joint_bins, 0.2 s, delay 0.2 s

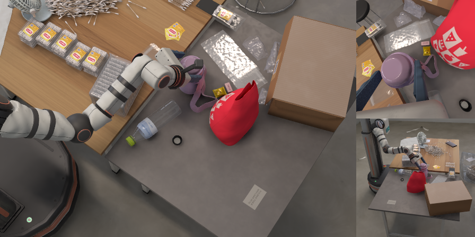R joints 30 32 75 18 -66 -165, 575 -466 93, 62 -26 -74, -38 -93 1, 88. Torso joints 549. Camera -73 -859 1602, 31 22 -93, 58 -81 0

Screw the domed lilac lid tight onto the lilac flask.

128 128 127 128 128 128 177 128
